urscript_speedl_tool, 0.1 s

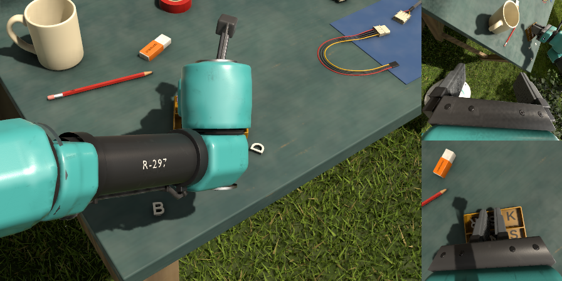R 19 581 553, -1 75 66, 100 0 2, 13. L -450 418 593, 65 75 12, 65 -46 -60, 94. Camera 606, 3 78 63, 100 -3 0

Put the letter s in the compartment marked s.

speedl(in_tool([0.020, 0.000, -0.022, 0.00, 0.00, 0.00]), a=5) # right
rq_move(224) # right
speedl(in_tool([0.000, 0.000, 0.000, 0.00, 0.00, 0.00]), a=5) # left
rq_move(0) # left
